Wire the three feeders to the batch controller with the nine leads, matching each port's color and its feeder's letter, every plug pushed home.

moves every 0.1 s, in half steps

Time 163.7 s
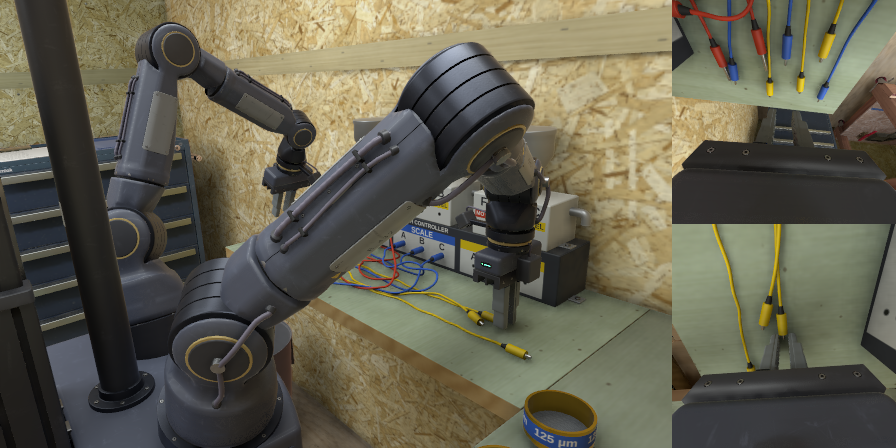C517 R561594424500600500579500562013e526504361 L460576542473591532424500435022e423482482

hold
hold
R498498498500500500487
hold
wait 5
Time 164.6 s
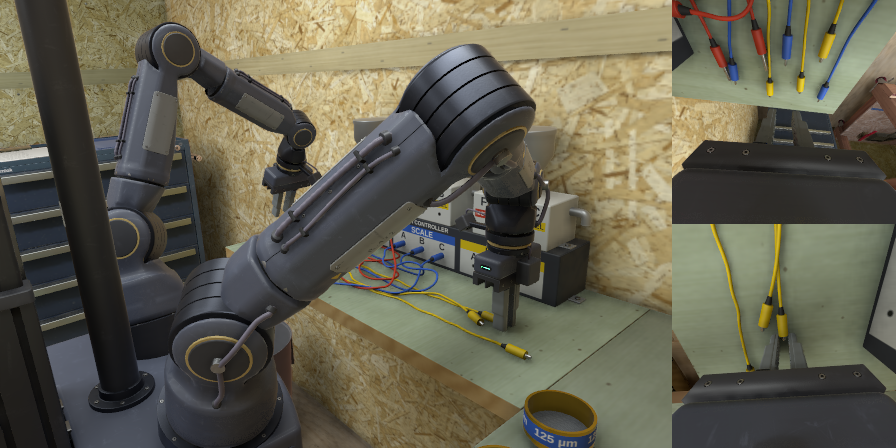C517 R561594424500600500579500562013e526504361 L460576542473591532424500435022e423482482

hold
hold
hold
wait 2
R507488507500494500500e509510502
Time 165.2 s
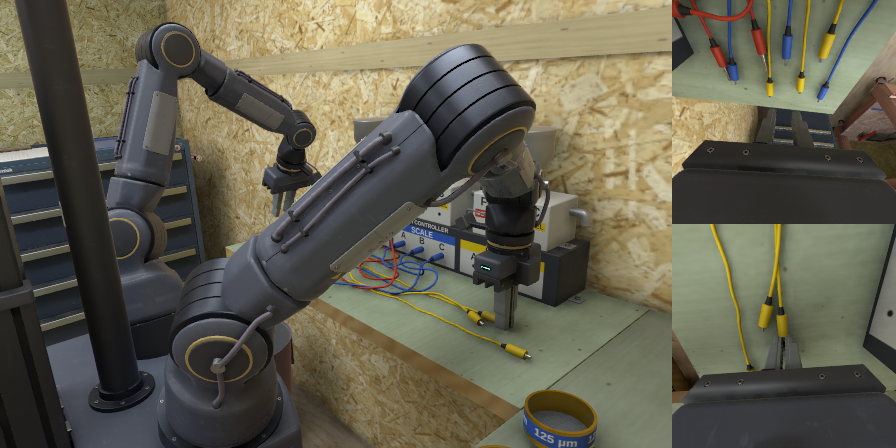C517 R561594424500600500578500562004e526504361 L460576542473591532424500435022e423482482

R515482513500490500500
R520494517500488500500
R517510515498488500500
R512512510
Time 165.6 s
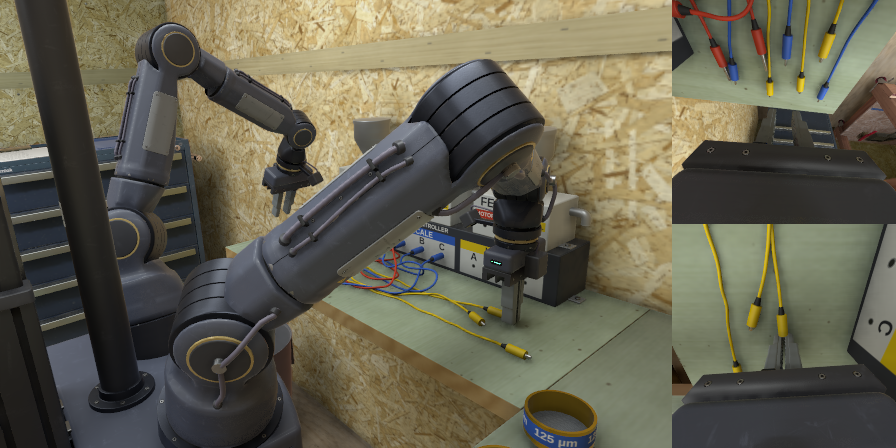C517 R565594427500600499573501568004e529507363 L460576542473591532424500435022e423482482

R505504503500496500517
hold
hold
hold
